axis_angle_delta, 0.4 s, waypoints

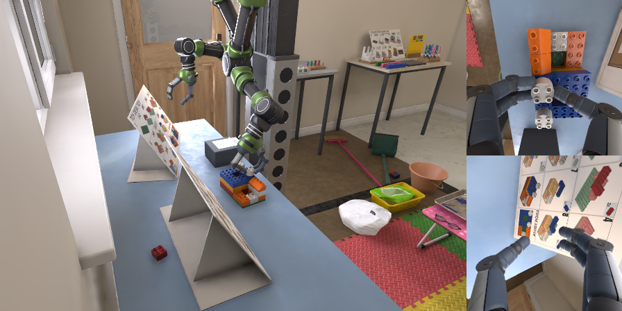R 268 -173 206, 53 10 -84, 84 -2 54, 46, tips 0 -32 146, 12 31 147, -12 32 147. L 166 360 76, 1 5 -100, 100 -4 1, 23, tips 0 20 128, 12 -19 130, -12 -22 131. Base. Camera 629 1199 660, -38 -80 -47, -91 42 1

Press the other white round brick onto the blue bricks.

right position: 0.0 0.0 0.0; thumb: 0.0 0.0 0.0; index: 0.0 0.0 0.0; middle: 0.0 0.0 0.0
left position: -0.1 0.0 -0.3; rotation: -0.76 -0.01 -0.65 0.8; gripper: 0.9; thumb: 0.0 -1.1 -0.5; index: 0.0 1.1 -0.6; middle: 0.0 1.3 -0.7
base: 0.0 0.0 0.0
